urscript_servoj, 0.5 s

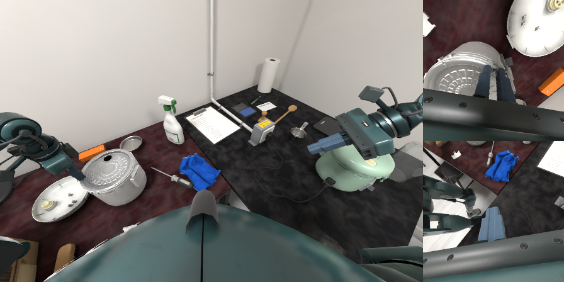R joints 85 97 -83 122 -49 67 -63, 336 -287 296, 11 70 -71, 99 -17 -1, 0. L joints 41 85 -50 112 -97 83 167, 362 428 165, 0 1 -100, 62 78 1, 12. Torso joints 410. Base. Head -2 47. Camera 109 -3 587, 68 -3 -74, -4 -100 0
servoj([1.4759, 1.6964, -1.4546, 2.1258, -0.8613, 1.1757, -1.1075]) # right
rq_move(255) # right
servoj([0.7165, 1.4906, -0.8776, 1.9579, -1.7010, 1.4533, 2.9204]) # left
rq_move(227) # left
set_torso([0.410])
set_base([0.000, 0.000, 0.0000])
set_head([-0.0435, 0.8270])

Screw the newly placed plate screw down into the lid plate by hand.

rq_move(248) # right
rq_move(255) # left
